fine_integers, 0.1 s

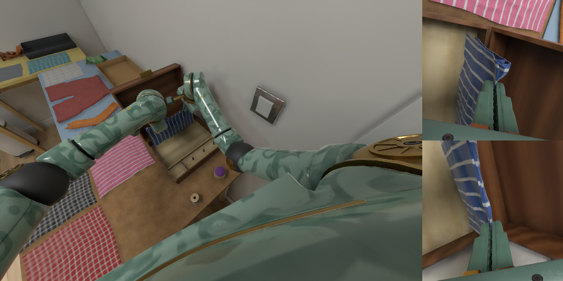R 624 -152 148, 48 12 -87, 84 23 49, 2. L 581 7 151, 48 12 -87, 84 22 49, 2. Base. Camera 112 -32 619, 51 -25 -82, -45 -89 0
62448,-15236,14819,16803,21988,5717,209,58070,660,15056,16881,21922,5764,206,0,0,0

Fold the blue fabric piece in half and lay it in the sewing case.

62055,-15354,13581,16793,21972,5725,69,57709,598,13883,16871,21905,5799,93,9,-3,0
